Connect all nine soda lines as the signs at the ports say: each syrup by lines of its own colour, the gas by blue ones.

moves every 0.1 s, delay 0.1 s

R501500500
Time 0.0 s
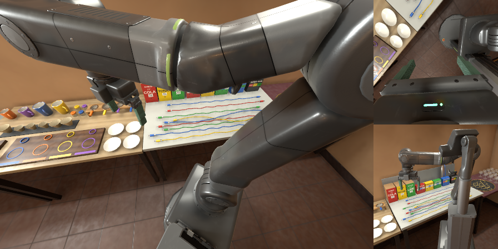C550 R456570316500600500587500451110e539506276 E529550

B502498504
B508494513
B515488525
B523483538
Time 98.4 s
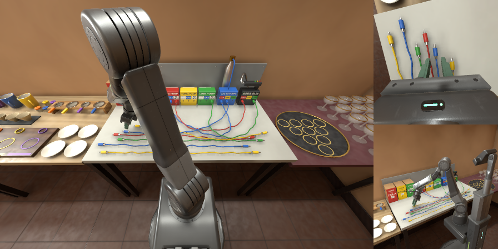C546 R414634375458591505511500599027e473515315 E500546

R502499500
hold
hold
hold
R503499500
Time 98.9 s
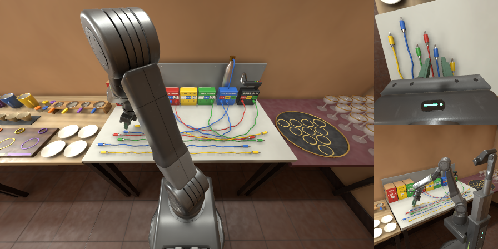C546 R414634375458591505512500599027e473515315 E500546

hold
hold
hold
R496511502500499500500
R492522504500498500500
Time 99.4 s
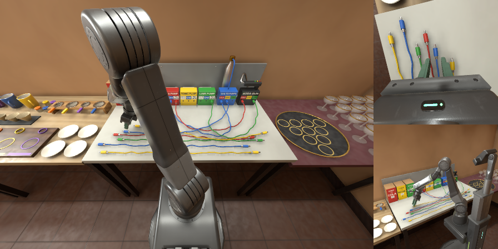C546 R414634375458591505512500599027e473515315 E500546

R490527504500497500500
R490525503
R491521502500499500500
R494516500
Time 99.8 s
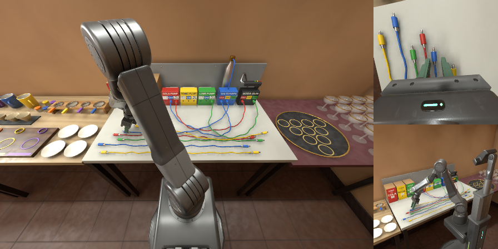C546 R410644377458591503508500600027e466520322 E500546

R497508499
hold
hold
R500500500500500500473
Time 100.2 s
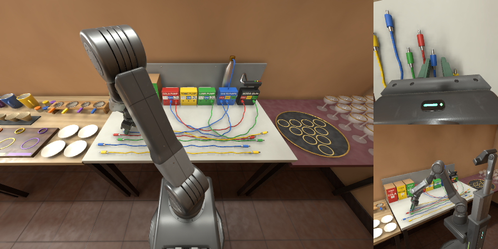C546 R408649377458591503508500600027e463523324 E500546

hold
hold
hold
hold
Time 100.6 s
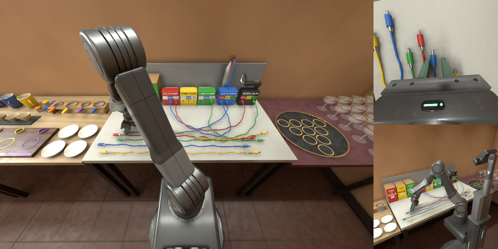C546 R408649377458591503508500600027e462523324 E500546

hold
R502494498500502500500
R505476499500506500500
R512460502500511500500
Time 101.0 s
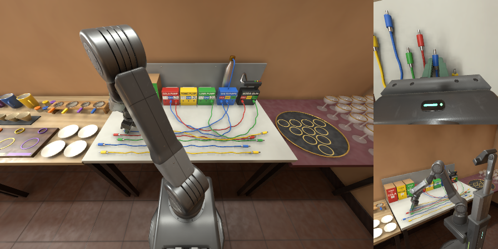C546 R408648377458591504509500600014e463522324 E500546

R526461509500516500500
R538473518500519500500
R545485523499519500500
R548492525499519499500
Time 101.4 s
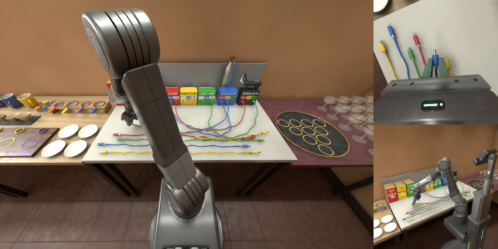C546 R418633381460591513531500595013e474515315 E500546

R550494526500519499500
R550495525500519499500
R549496525500519499500
R549498525500519499500
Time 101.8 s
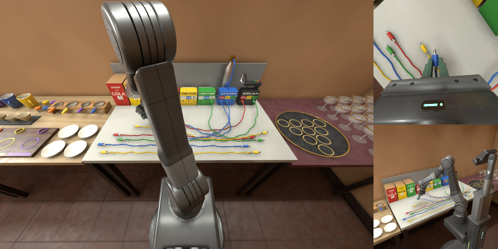C546 R439630392465591522556501583013e482513315 E500546

R550499525500520499500
R550500525500519499500
R550501525500519499500
R549502525500519499500
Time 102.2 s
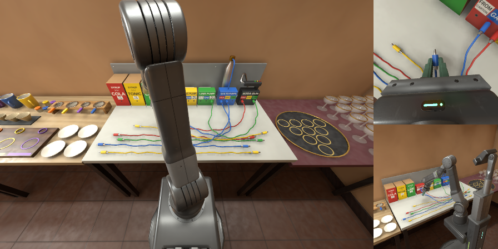C546 R460630403474592530578501563013e487513318 E500546

R549503525500519499500
R549504525500520499500
R550505524500520499500
R548505524500519499500
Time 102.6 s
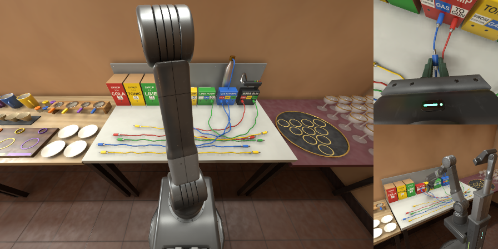C546 R482631414484592536593501538013e492515324 E500546

R546505524500518499500
R540506523500516499500
R528508522500513499500
R517510521501510499500
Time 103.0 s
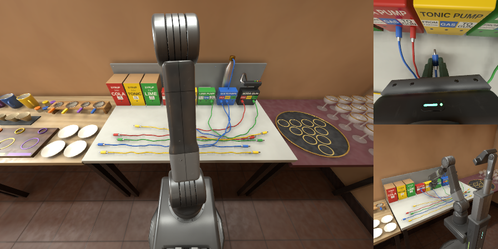C546 R502634425495592538599501512013e496519333 E500546

R507511519501507500500
R502510515500504500500
R500505508
hold
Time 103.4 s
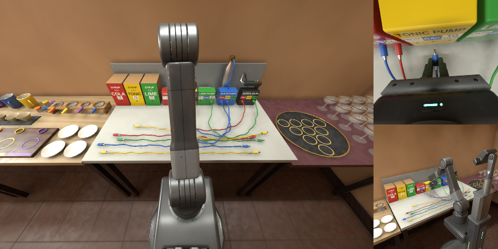C546 R506639433500592539600500500013e496524341 E500546

R499499499
hold
hold
hold
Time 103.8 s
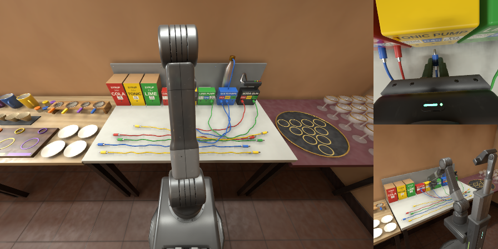C546 R506639434500592539600500500013e496524342 E500546

hold
hold
hold
R499499498
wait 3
R499500504
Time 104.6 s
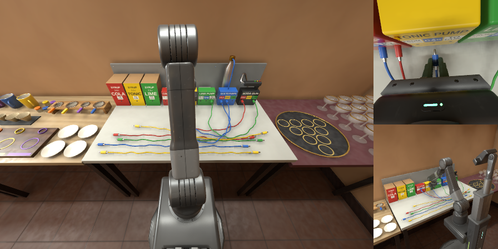C546 R506639433500592539600500500013e496524342 E500546

R498500509
R499500511
R500499510
R500500510501500500500
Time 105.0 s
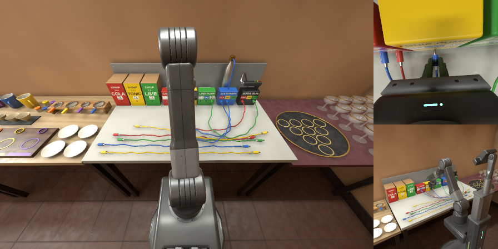C546 R505640437500592539600500500013e496525344 E500546

R500501511502500500500
R499501512
R499501512502500500500
R499502514503500500500
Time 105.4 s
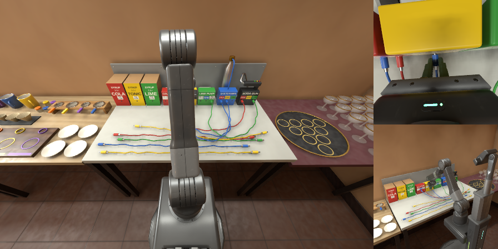C546 R505640441500592539600500500013e495527347 E500546

R499502514
hold
R499502513
R499500504502499500500
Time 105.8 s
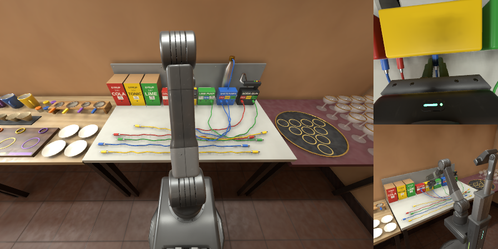C546 R505640442500592538600500500013e495528349 E500546

R499499496500499500500
R499498494499500500500
hold
hold
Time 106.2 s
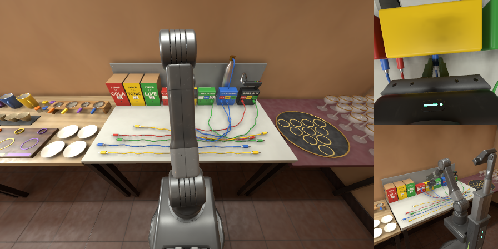C546 R505640440501593538600499500013e495527346 E500546

hold
R499498496500499501513
hold
R499498495499500500500
hold
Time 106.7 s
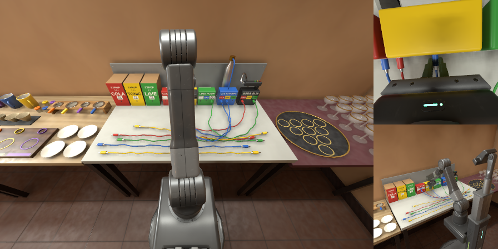C546 R505640440500592538600500500013e495527346 E500546

hold
hold
R501499499
R502485489500503500500
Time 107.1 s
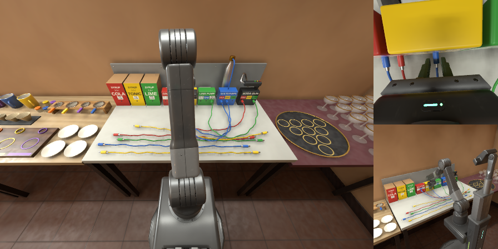C546 R505639440500593538600500500026e495527346 E500546

R505470477501506500500
R517469470501510500500
R532479469500513500500
R542488471500515499500
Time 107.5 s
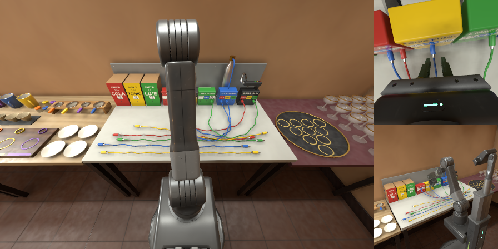C546 R509630432503592538600500491026e497520336 E500546

R547493472500516499500
R548495473501516500500
R548496473501516500500
R548497472500516499500
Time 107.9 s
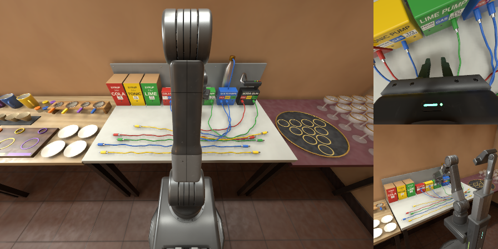C546 R528626420512592537595500469026e502516327 E500546

R548497472500515499500
R547498473500515499500
R547499473500516499500
R547501473501516499500
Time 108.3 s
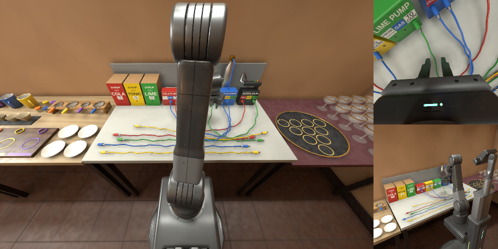C546 R549625408521592533585500448026e508514322 E500546

R548502472501516499500
R548503472500516499500
R547504473500516499500
R546506473500515499500
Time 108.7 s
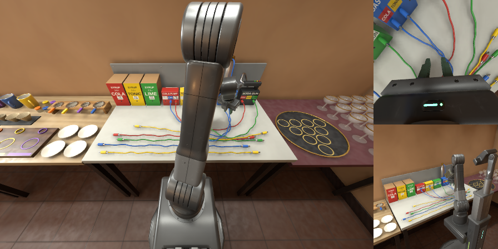C546 R570626396529591528570500429026e514514320 E500546

R547507473500515499500
R547507473501516499500
R546507474501516499500
R546508473500516499500
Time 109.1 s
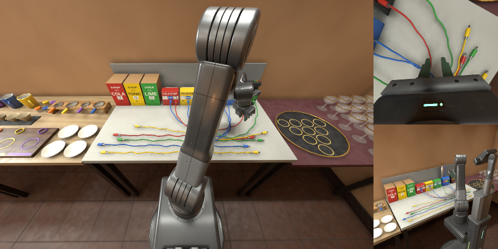C546 R590629384535591521552500414026e522516321 E500546

R546509473500515499500
R542507476500514499500
R535506479500512499500
R521503487500507499500
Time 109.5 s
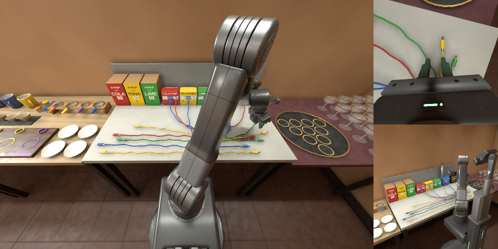C546 R610633373540591513531500405026e532519323 E500546

hold
hold
hold
hold
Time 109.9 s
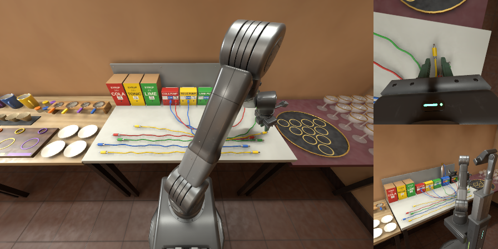C546 R615634370541591511525500403026e535520323 E500546

hold
hold
R498499500
hold
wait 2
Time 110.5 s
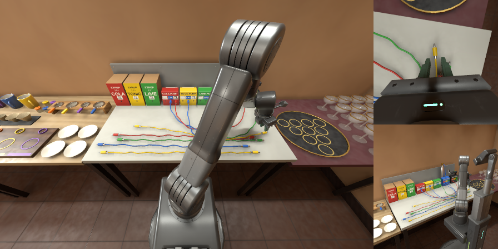C546 R615634370541591511525500403026e535520323 E500546

R504511502
R509522504
R511526504
R510523503
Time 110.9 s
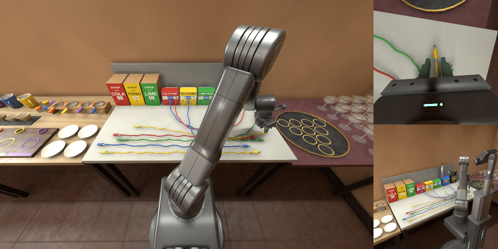C546 R618640371541591510525500403026e538523326 E500546

R508520502
R506515501
R503508501
R501502500
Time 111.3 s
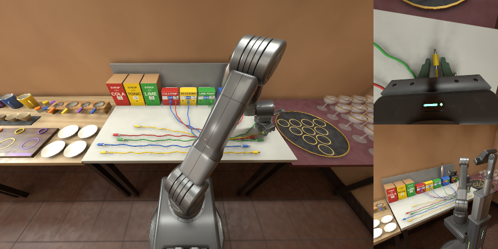C546 R621649373541591510525500403026e545528331 E500546

hold
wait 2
R500500499500500500473
hold
hold
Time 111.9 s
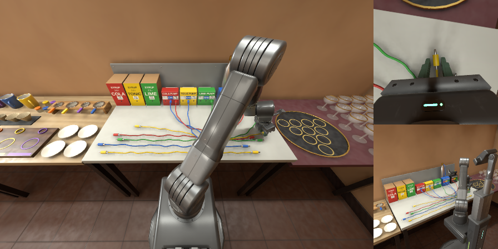C546 R621649373541591511525500403026e545529332 E500546

hold
hold
hold
R499498500500499500500
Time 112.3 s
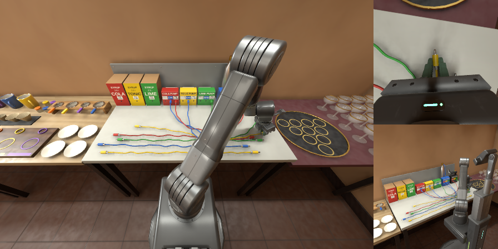C546 R621649373541591511525500403014e545529332 E500546

R497485500500494500500
R495470500500489499500
R494464505501485499500
R495468512500483500500
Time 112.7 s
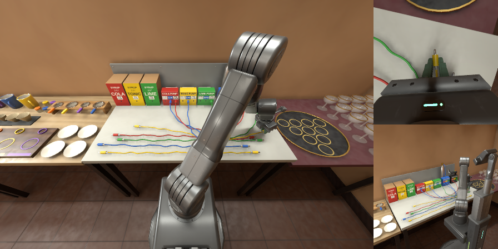C546 R620643373540591514533500406014e542525328 E500546

R497477521500482500500
R498484529500481500500
R498490533500481500500
R498493535500482500500
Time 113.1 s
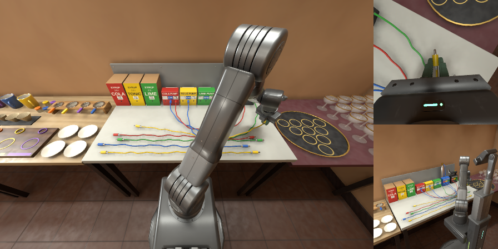C546 R619632381535590524557500418014e539523326 E500546

R498495535500482500500
R498496534500481500500
R498498534501481500500
R498500534501481500500
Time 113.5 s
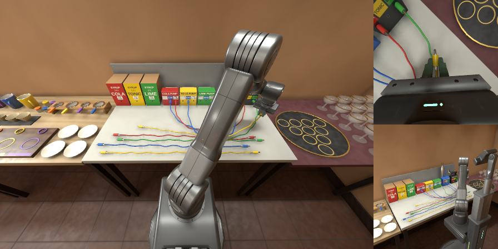C546 R619630397527591533578500437014e541526331 E500546

R498502534500481500500
R498503534500481500500
R498505534501482500500
R498505533501482500500
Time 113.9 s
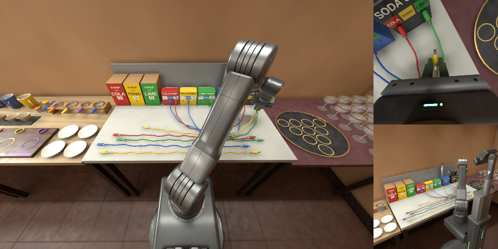C546 R619631412516591539592500461014e545533338 E500546

R498506531501482500500
R499507528500484500500
R499508523500486500500
R499509518501489499500
